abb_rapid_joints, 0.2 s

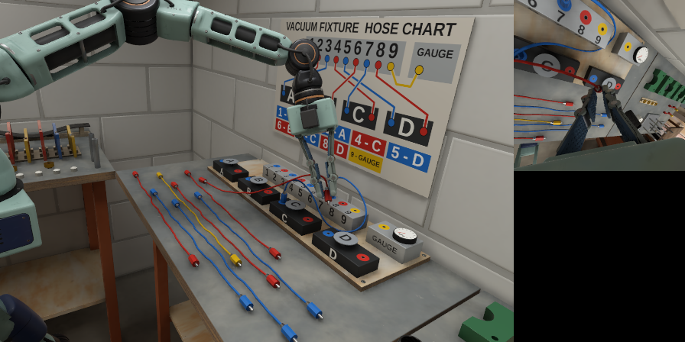R joints -11 63 -61 70 31 62 -67, 595 -317 991, -6 -41 -91, 49 -81 33, 14. Torso joints 386. Base. Camera -4 -705 1287, 66 66 -36, 72 -69 6
MoveAbsJ [-10.7,62.6,-60.9,69.7,31.3,61.7,-67.3], vmax, fine, tool0;
g_MoveTo 14.3;
Set_torso [386.1];
Set_base [0.0,0.0,0.0];

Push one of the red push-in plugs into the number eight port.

MoveAbsJ [-7.1,60.1,-58.4,67.5,37.2,62.2,-61.9], vmax, fine, tool0;
g_MoveTo 0.0;
Set_base [-0.1,0.0,0.0];
